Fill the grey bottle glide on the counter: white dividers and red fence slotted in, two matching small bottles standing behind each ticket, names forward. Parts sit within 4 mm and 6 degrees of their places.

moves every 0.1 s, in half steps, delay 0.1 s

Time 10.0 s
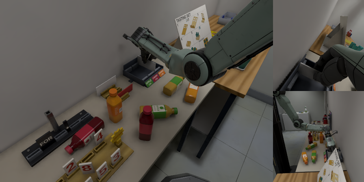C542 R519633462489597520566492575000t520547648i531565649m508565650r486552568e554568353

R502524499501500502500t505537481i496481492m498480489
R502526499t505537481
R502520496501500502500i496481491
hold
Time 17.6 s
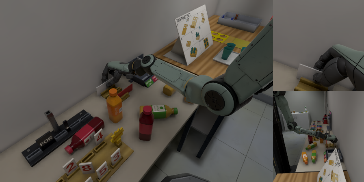C542 R468637414450586495432464564000t520545649i531565650m508564649r486549577e565577333

R503480498r500500497
R508466497500506500500r500500497
R516456499497514499500r500501497
R525462505494524499500r500501497
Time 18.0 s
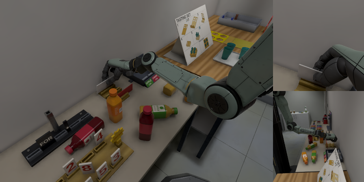C542 R469632414450586497434464566000t519546649i531563650m508564649r486549573e567578330

R535476515493532500500
R539488522493534500500r500501497
R538490525492536498500
R537492526492536498500
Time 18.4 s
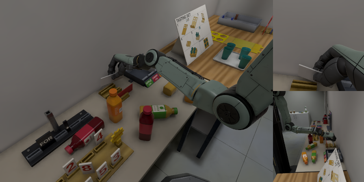C542 R477627418450587503452469582000t519546649i531563650m508564649r486550570e571579324

R536492524493536497500r500501498
R537492523493536497500
R538492525492536498500
R540494526492538498500
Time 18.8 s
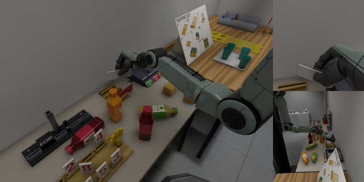C542 R485625424453588511475475594000t519546649i531563650m508564649r486551568e573580321

R540496526493538497500
R538498525493536497500
R537500526492536498500
R537500526492536498500
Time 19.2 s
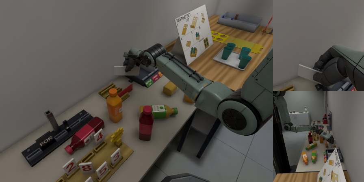C542 R494624430458589519502480598000t519546649i531563650m508564649r486551567e573580320

R535500527492536498500
R535502530492538498500
R535502530491538497500
R531502532491536497500
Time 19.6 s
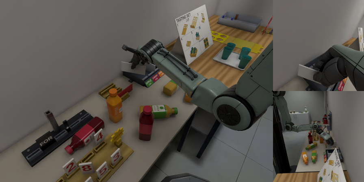C542 R502624436464590524529486595000t519546649i531563650m508564649r486551567e571579323

R528500534493536497500
R526500535493536497500
R524500535492536498500
R517504529492534498500
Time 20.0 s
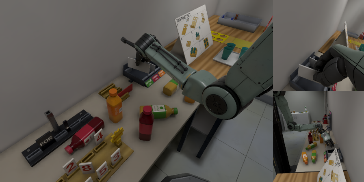C542 R509624444472592528554491584000t519546649i531563650m508564649r486551567e565577330

R510508522493528497500
R505508514496518498500t502519493m500494498
hold
hold
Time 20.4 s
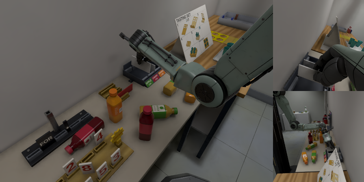C542 R511626448477593529568494573000t519546649i531563650m508564649r486551567e559575338

R500500500
R495510506502502496500
R489518512504502492500
R490518510504502495500
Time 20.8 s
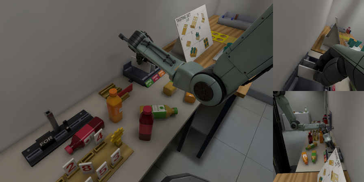C542 R511627449479593530568492572000t519546648i531563650m508565650r486551567e558574339

R497514502
R500512500
R502514499
R501518502
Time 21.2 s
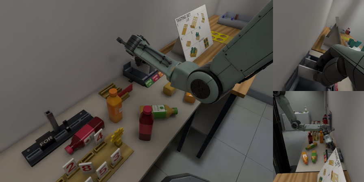C542 R510631450481593531569490572000t519546648i531563650m508565650r486551567e556573341

R500520500
R500514500
hold
hold
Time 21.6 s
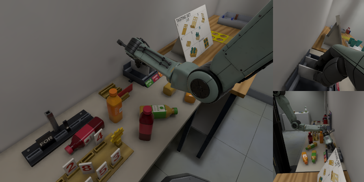C542 R510633450481593532569490572000t519546648i531563650m508565650r486551567e556573341

hold
R502512499t503523491i497489496m499491495
R502522499t505535484i495483493m498485492r500500501
R502528499501500502500t506538480i495481491m498483490
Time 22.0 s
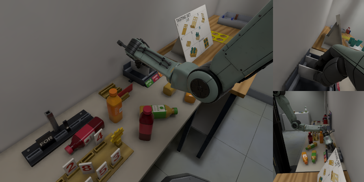C542 R510634450481593531569490572000t519547648i531563650m508564649r486551567e556573341

R502526499t506539480i495480491r500501500
R503518498m499482490r500500499
Rm496483491
R498510501
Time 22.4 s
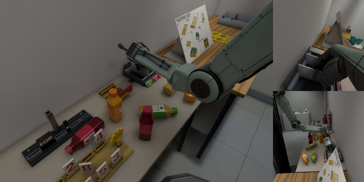C542 R510637450480592532569490572000t521547648i537562650m511564649r486552568e556573341

hold
Rt503530486i490485493m502485492
Rt501511497i497495499m504494497
Rt501500500i501500500m504500500
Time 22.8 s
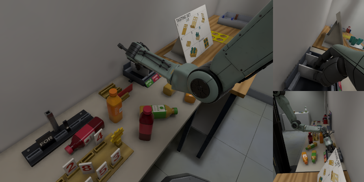C542 R510637450480592532569490572000t520547648i534563650m502564650r486551567e556573341

Rt501499500i502500500m503500500
Rt501499500i501500499m501501500
Ri501500499
Rt500498499i501503499m500503499r500500501
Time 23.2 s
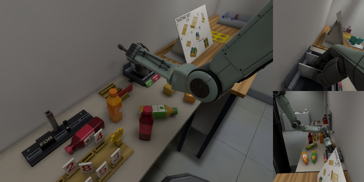C542 R510639450480593532569490572002t521544649i537565650m506566650r486551567e556573341

Rt500494499i501510499m500508499r500499504
Rt499493500i496511500m501507500r500497507
Rt499495501i497506501m502505501r500497508
Rt499499501i495501501m502501501r500498507
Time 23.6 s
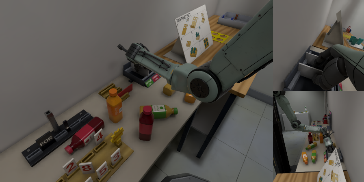C542 R510638450480593532569490572016t521539648i535574649m506573649r486549572e556573341

Rt499501500r500500505
Ri497499500r500500503
Rr500500502
hold
R500498500
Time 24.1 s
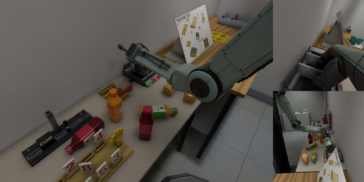C542 R510638450480593532569490572015t520539649i531573650m508573650r486548579e556573341

R500482500
R499464498500498500500
R497454492499488496500
R493456483500478490500
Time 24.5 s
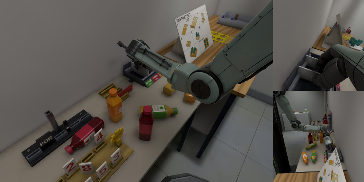C542 R510633450480593532567490573015t520539649i531573650m508573650r486548579e557573340

R485472471501472487500
R480488463501466487500
R476498458500464486500
R478500457500466486500
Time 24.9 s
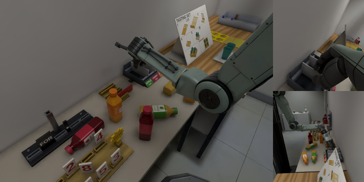C542 R507628443482595528548484586015t520539649i531573650m508573650r486548579e561576334

R479500459500466486500
R478502457500464486500
R478500457501464487500
R479500459500466486500
